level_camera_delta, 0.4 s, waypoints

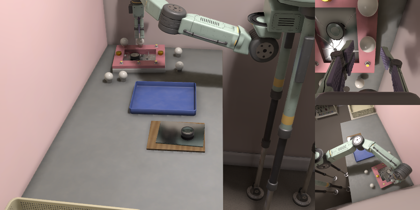R -97 742 1696, 0 100 0, 1 0 100, 52. Base. Camera 860, -1 57 82, 100 2 0

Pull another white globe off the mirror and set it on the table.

R499548500500500500500 B500500500
